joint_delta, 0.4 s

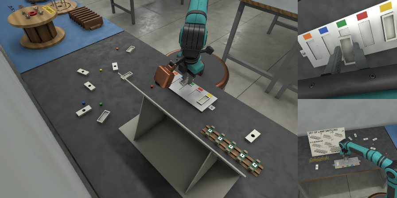R joints -44 8 100 2 81 41, 511 439 75, -14 -9 -99, -4 100 -8, 25. Base. Camera 986 883 636, -35 -57 -74, -84 54 -1

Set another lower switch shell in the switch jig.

R462530497494477477492 B500500500
